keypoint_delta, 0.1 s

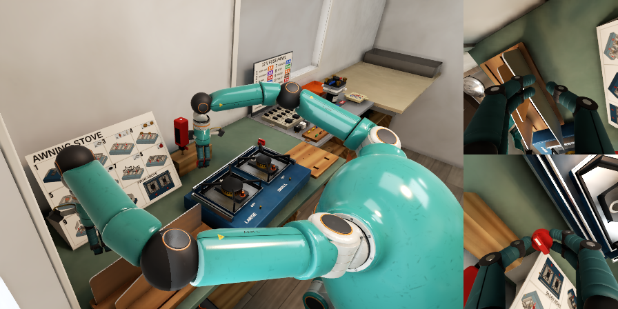R -83 648 929, -1 100 1, 31 2 -95, 27, tips 0 -22 145, 12 21 146, -12 23 147. L -284 600 497, 6 100 -2, -37 4 93, 16, tips 0 17 145, 12 -16 146, -12 -16 147. Base. Camera 752, 3 55 83, 100 -5 0

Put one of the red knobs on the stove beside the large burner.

R501453499500500484500500516t500511496i500491497m500491498 L500500500499500504502500496t500499500i500500500m500500500 B500500500
